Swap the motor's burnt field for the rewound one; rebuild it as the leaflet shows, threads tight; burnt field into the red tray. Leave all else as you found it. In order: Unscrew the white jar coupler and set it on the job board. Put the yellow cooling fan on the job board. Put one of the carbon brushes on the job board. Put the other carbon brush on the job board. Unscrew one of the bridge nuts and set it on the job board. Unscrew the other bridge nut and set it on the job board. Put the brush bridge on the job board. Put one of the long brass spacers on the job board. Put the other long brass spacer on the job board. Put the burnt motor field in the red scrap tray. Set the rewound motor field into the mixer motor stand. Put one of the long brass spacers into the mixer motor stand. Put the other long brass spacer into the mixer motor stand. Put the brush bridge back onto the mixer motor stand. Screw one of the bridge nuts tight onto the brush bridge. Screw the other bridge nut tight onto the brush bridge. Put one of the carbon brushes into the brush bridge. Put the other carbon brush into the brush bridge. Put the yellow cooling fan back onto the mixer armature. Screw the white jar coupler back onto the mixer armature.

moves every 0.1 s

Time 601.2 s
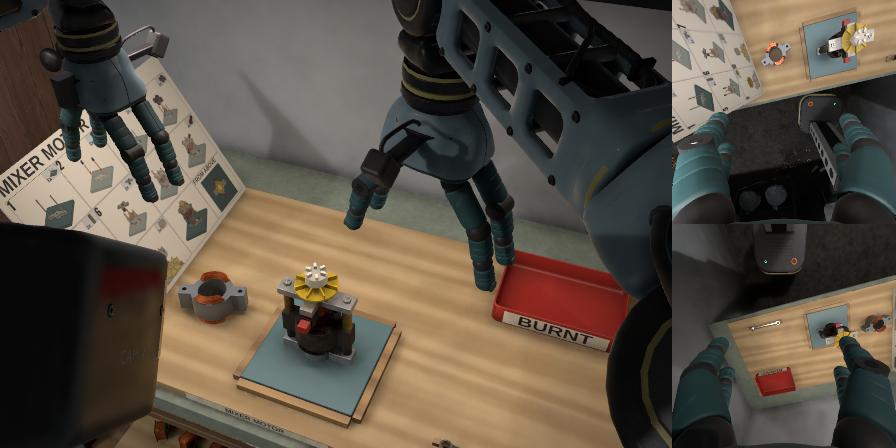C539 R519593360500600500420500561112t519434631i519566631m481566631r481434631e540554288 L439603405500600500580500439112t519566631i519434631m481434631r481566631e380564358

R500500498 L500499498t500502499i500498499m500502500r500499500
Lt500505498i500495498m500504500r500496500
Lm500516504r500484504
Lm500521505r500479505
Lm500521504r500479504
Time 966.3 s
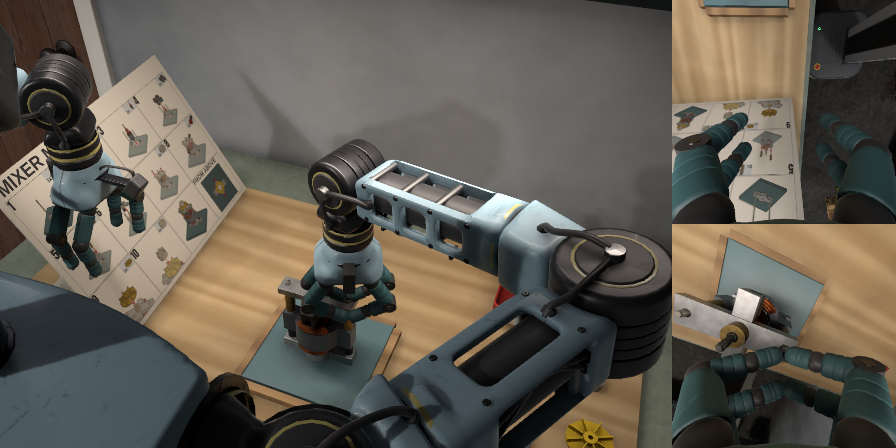C539 R502660398500600500600500500001t519492608i519509608m481507608r481493608e553595340 L422642416501600500460501408074t518545631i519455631m481455631r481545631e347591401

R501501499500495500500t500501500i500499500m500499500r500501500
R504501499500476500500t500499500i500501500m500501500r500499500e500498500
R507501500500455500500t500496500i500503500m500503500r500497500
R509501503500438500500i500504500m500504500r500496500
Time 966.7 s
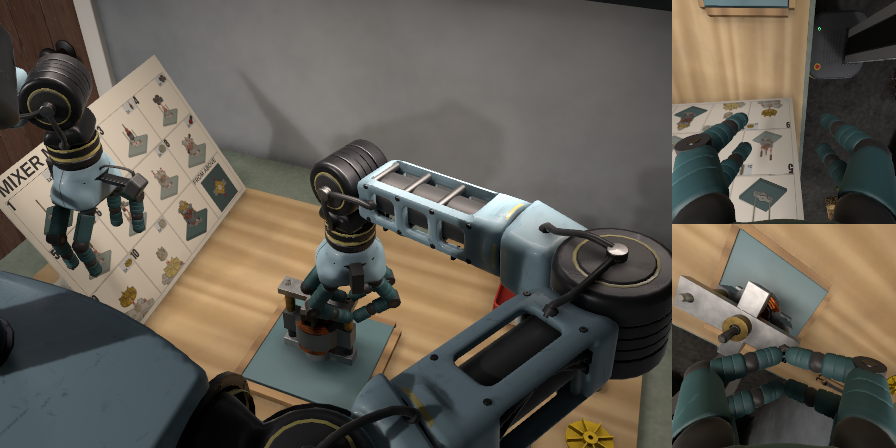C539 R503660398500600500597500523003t519491608i519509608m481508608r481492608e553595340 L422642416501600500460501408074t518545631i519455631m481455631r481545631e347591401

R510501505500431500500
R508500507500428500500t500498500
R507499508500428500500t500499500
R504499509500427500500e496500506
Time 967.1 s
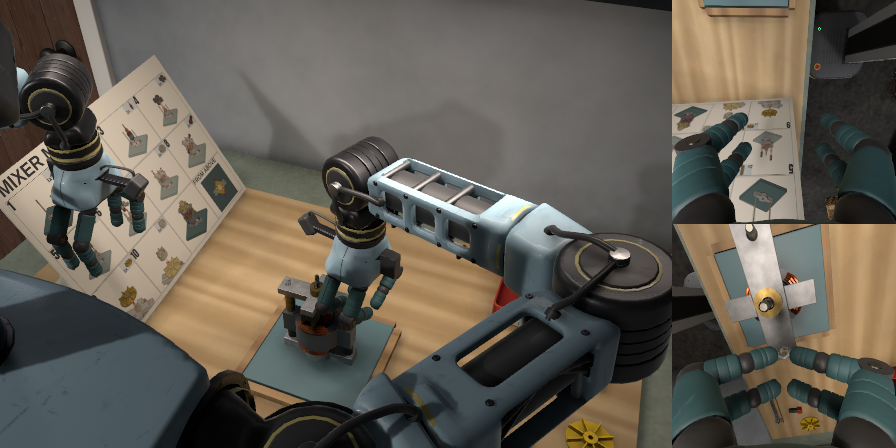C539 R506660400500600500550500587010t519487608i519513608m481511609r481489609e553596340 L422642416501600500460501408074t518545631i519455631m481455631r481545631e347591401

R502499510500427500500m500502500r500498500e496498506
R500499510501427500500i500500501e495499507
R498500510501432500500e495500507
R498500506501451500500t500500501
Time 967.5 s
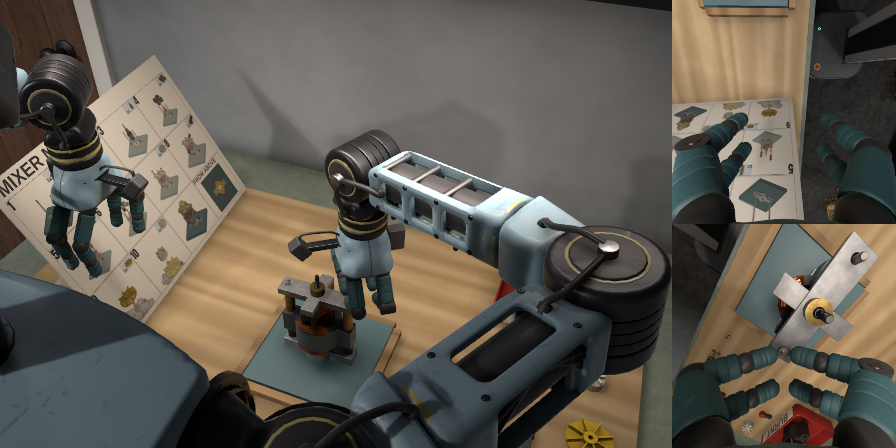C539 R507660404500600500469500595010t519487608i519513609m481512609r481488609e552596342 L422642416501600500460501408074t518545631i519455631m481455631r481545631e347591401

hold
R499499500500490499500
hold
hold
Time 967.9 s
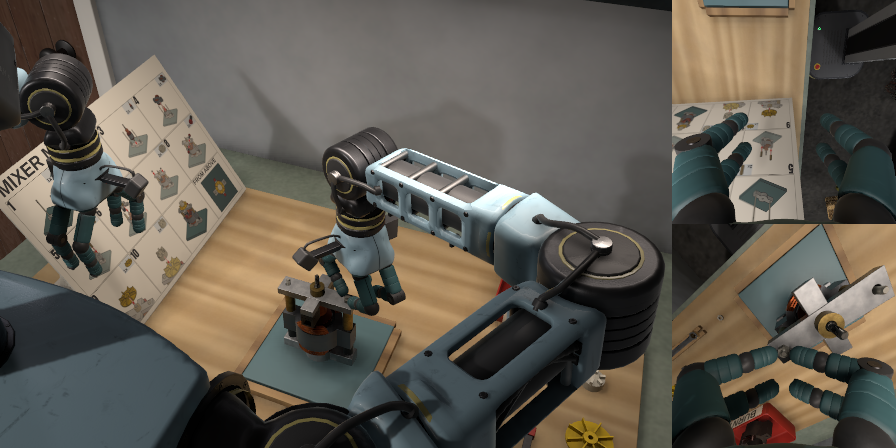C539 R506660405500600500448500585010t519487609i519513609m481513609r481487609e551596343 L422642416501600500460501408074t518545631i519455631m481455631r481545631e347591401

R500500499
Rt500505499i500495500m500495500r500505500
hold
Rt500505500i500495500
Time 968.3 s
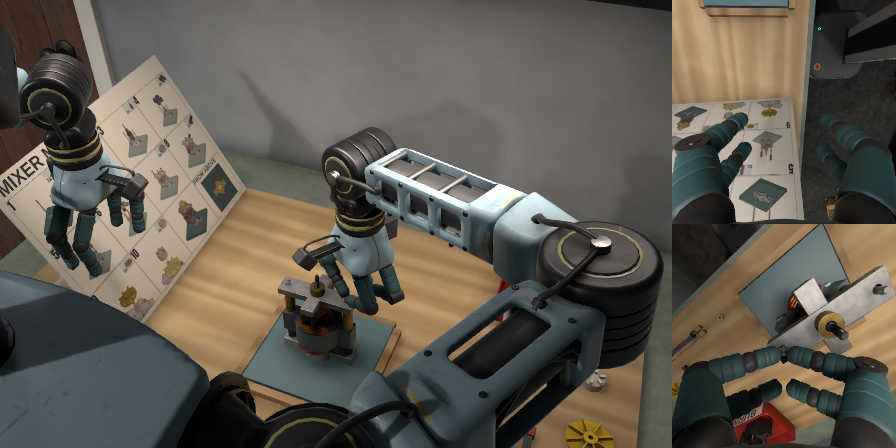C539 R506660405501600500448500585004t519490609i519510609m481509609r481491609e551596343 L422642416501600500460501408074t518545631i519455631m481455631r481545631e347591401

Rt500499500i500501500m500495500r500505500
Rt500500499i500499499m500499500r500501500
Rt500503498i500495497m500497498r500503498
R501500497500513500500
R502500494500535500500
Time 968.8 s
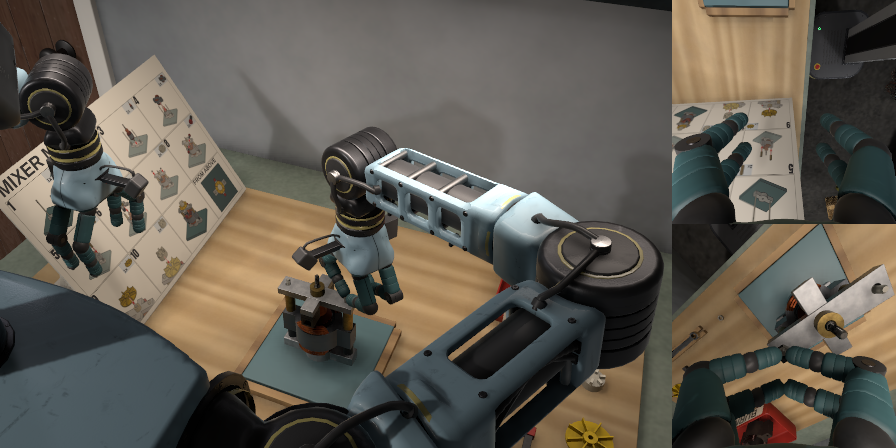C539 R506660405500600500451500587001t519491608i519508608m481507608r481493608e551596343 L422642416501600500460501408074t518545631i519455631m481455631r481545631e347591401

R502501490500555500500
R501501488500567500500
R499501487500571500500
R497501488500573500500e504498494
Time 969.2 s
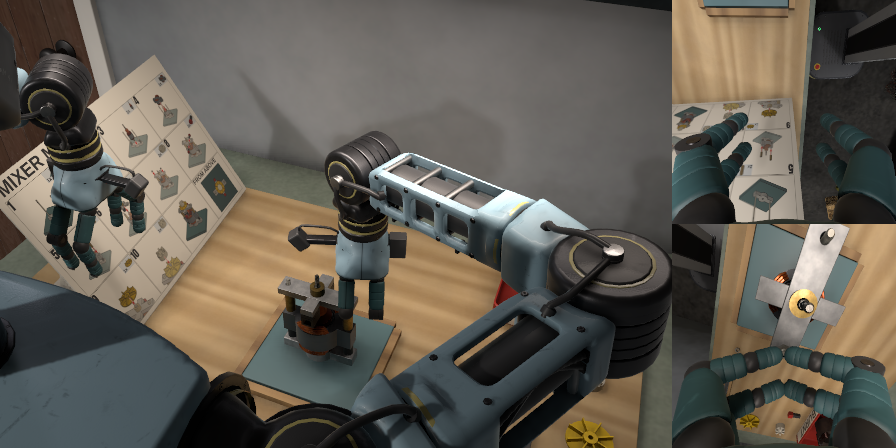C539 R507660401500600500517500599001t519491608i519508608m481507608r481493608e553596341 L422642415501600500460501408074t518545631i519455631m481455631r481545631e347591401

R494501489500573500500e502497497
R492501490500573500500e500498500
R490501492500573500500e498499503
R489501494500573500500e498499503
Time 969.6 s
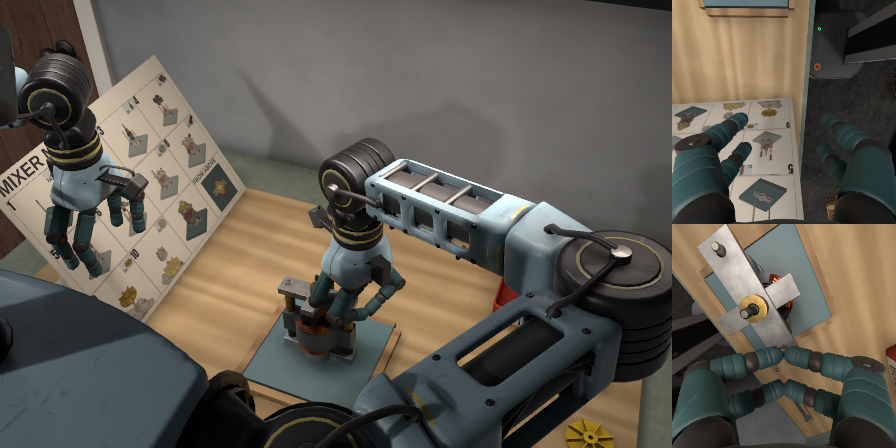C539 R505660399500600500579500561001t519491608i519508608m481507608r481493608e553595340 L422642415501600500460501408074t518545631i519455631m481455631r481545631e347590401

R490501496500561500500
R494501497500538500500
R497501498499518500500
hold
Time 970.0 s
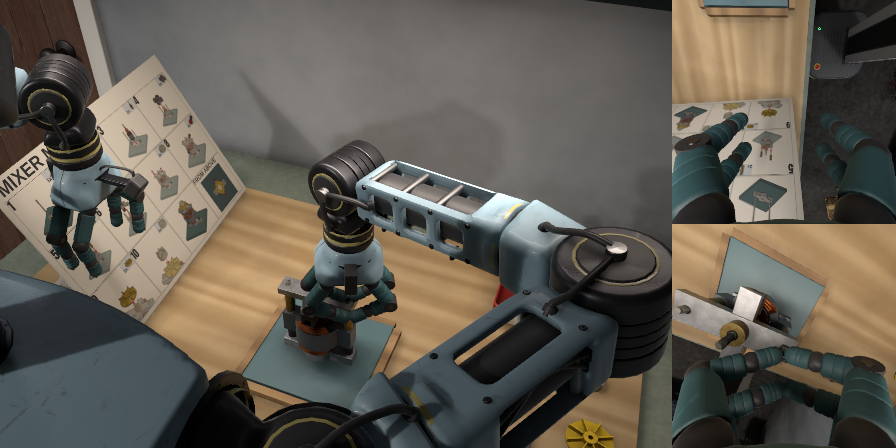C539 R503660398500600500600500502001t519491608i519508608m481507608r481493608e553595340 L422642416501600500460501408074t518545631i519455631m481455631r481545631e347591401

hold
hold
Ri500498499m500499499r500501499
R500501499500495500500t500501500i500499500
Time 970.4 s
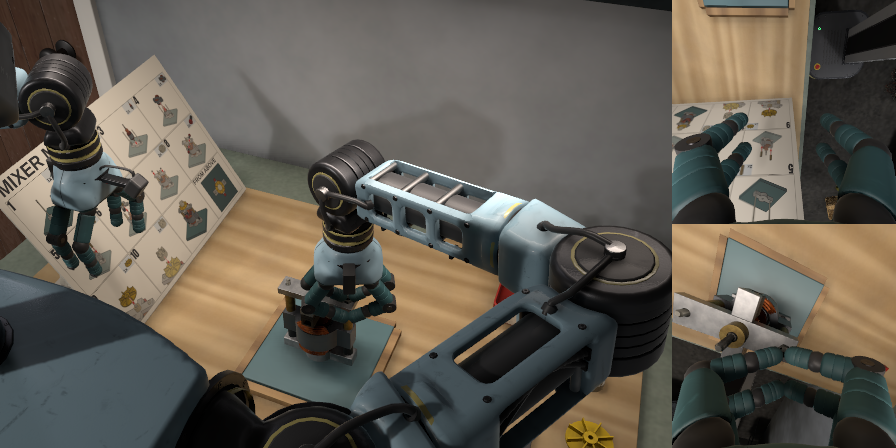C539 R502660398500600500600500501001t519491608i519509608m481507608r481493608e553595340 L422642416501600500460501408074t518545631i519455631m481455631r481545631e347591401

R504501500500476500500t500499500i500501500m500501500r500499500
R507501501500454500500t500496500i500503500m500503500r500497500
R509501503500438500500i500504500m500504500r500496500
R509501504500431500500
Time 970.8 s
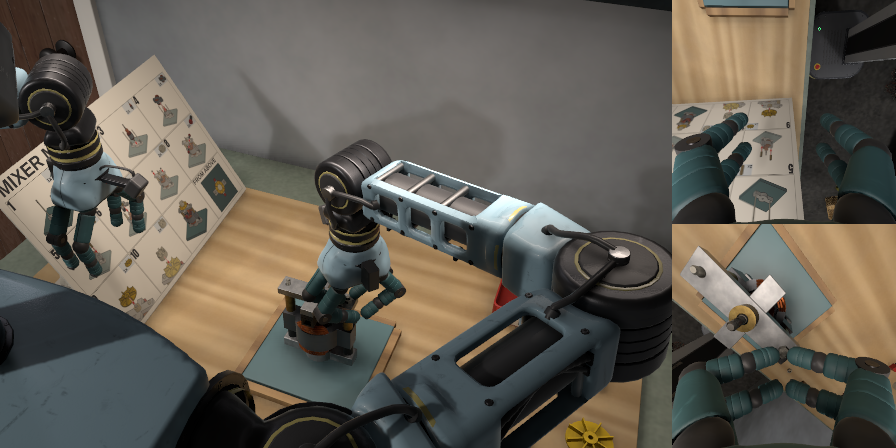C539 R504660398500600500591500541006t519489608i519511608m481509608r481491608e553595340 L422642416501600500460501408074t518545631i519455631m481455631r481545631e347591401

R508500506500428500500e500500500
R507500508500428500500t500499500e498498503
R505499509500427500500
R503499510500428500500m500502500r500498500
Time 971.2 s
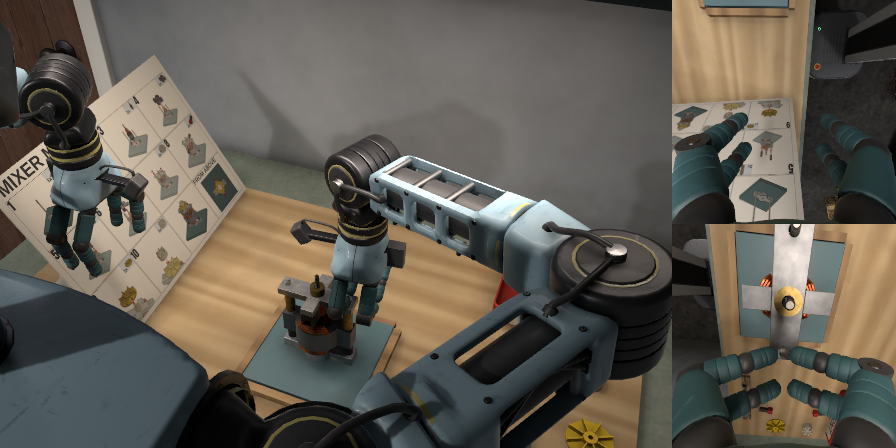C539 R507660401500600500520500598010t519487608i519513608m481511608r481489608e553595340 L422642416501600500460501408074t518545631i519455631m481455631r481545631e347591401

R500499510500427500500i500500501
R498500510501431500500m500502501r500498501
R497500507501451500500t500500501
R498499503501474500500
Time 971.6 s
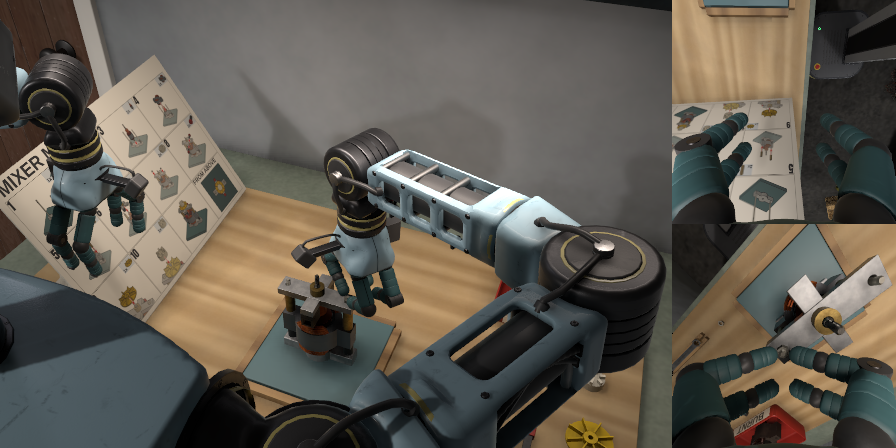C539 R506660405500600500452500588009t519487609i519512609m481513609r481487609e551596343 L422642416501600500460501408074t518545631i519455631m481455631r481545631e347591401

hold
hold
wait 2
Rt500505500i500495500m500495500r500505500
hold
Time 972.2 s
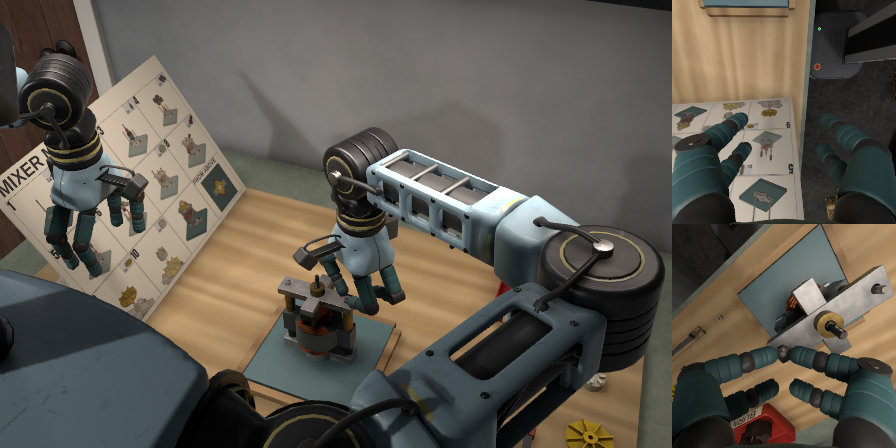C539 R506660405500600500448500586008t519488609i519512609m481512609r481488609e551596343 L422642416501600500460501408074t518545631i519455631m481455631r481545631e347591401

Rt500503500i500495500m500495500r500505500
R500500499t500499500i500500499m500495500r500505500
Rt500502498i500498498m500499499r500501499
Rt500504497i500495496m500497497r500503497
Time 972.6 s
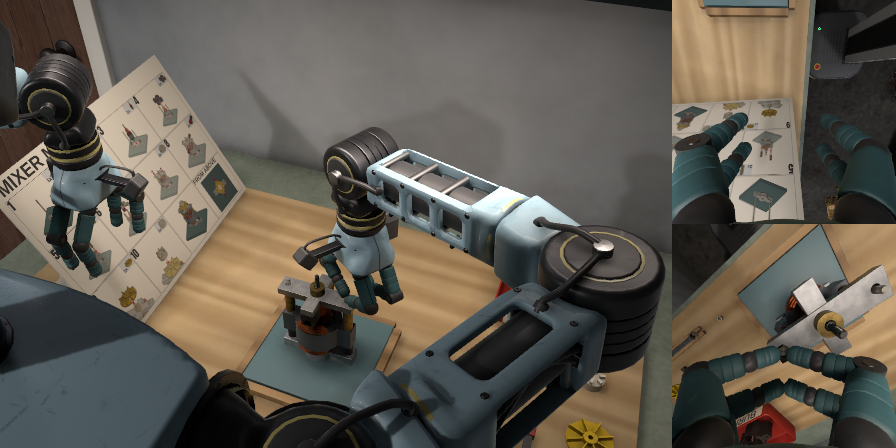C539 R506660405500600500448500586004t519489609i519510609m481507609r481493609e551596343 L422642416501600500460501408074t518545631i519455631m481455631r481545631e347591401

R501500497500512499500i500495497
R502500493500534499500t500503499i500496498
R502501490500555500500i500497499e504497494
R501501488500567500500e504498494
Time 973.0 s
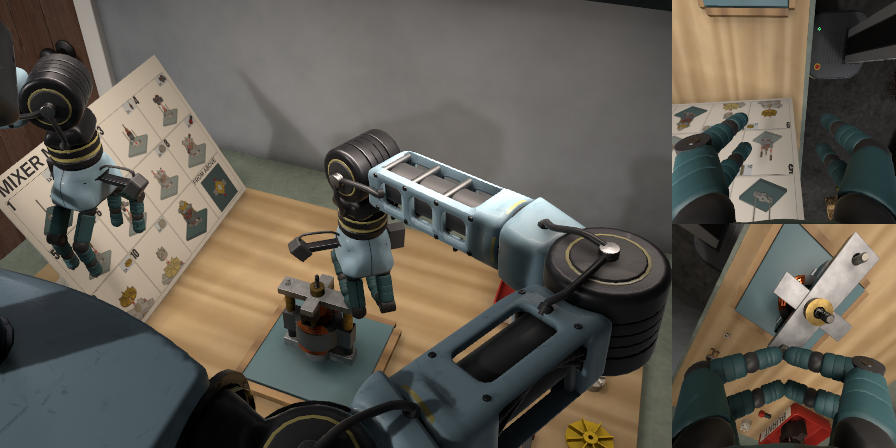C539 R507660403500600500486500599001t519491608i519508608m481506607r481494608e552596342 L422642416501600500460501408074t518545631i519455631m481455631r481545631e347591401

R499501487500571500500e503497495
R497501488500573500500e503498495
R494501489500573500500e502499497
R492501490499573500500e500499500
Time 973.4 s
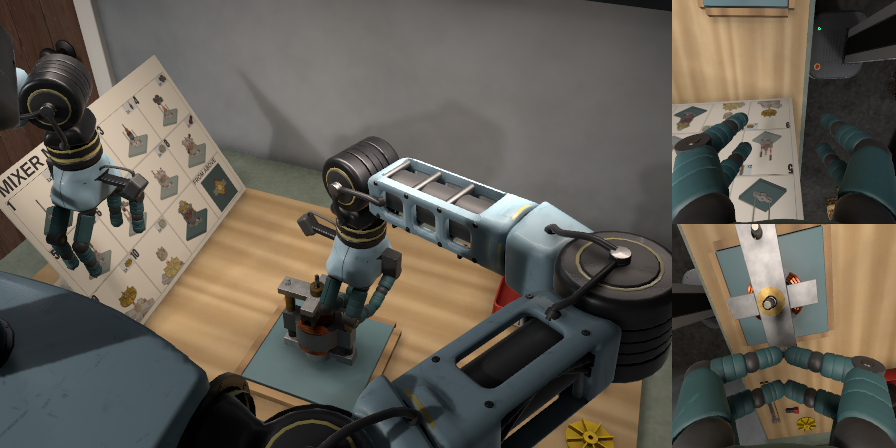C539 R506660399500600500564500576001t519491608i519508608m481506607r481494607e553595340 L422641415501600500460501408074t518545631i519455631m481455631r481545631e347591401

R490501492499573500500
R489501494499573500500
R490501496500560500500t500503498i500496498m500497498r500503498
R494501498500538500500
